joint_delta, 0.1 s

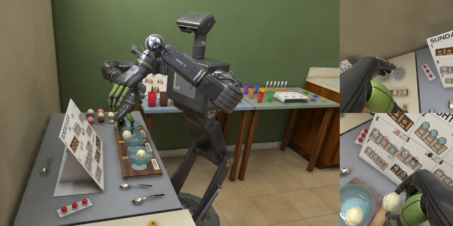R joints 80 37 -95 128 46 -82 116, 402 -55 155, -8 30 -95, 96 -24 -16, 23, tips 15 20 124, 15 72 125, 6 45 63, -10 43 56, -22 42 51. L joints 97 39 -66 97 68 -97 53, 542 168 405, 0 0 -100, -100 0 0, 96, tips 15 12 123, 21 -106 124, 4 -106 125, -13 -107 122, -28 -104 102. Torso joints 467. Base. Camera 989 891 722, -62 -69 -38, -76 64 8

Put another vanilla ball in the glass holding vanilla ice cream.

R479389496443486489512485t501512498i501488498r500500500l501499500 L500500501500501500500500 B500500500
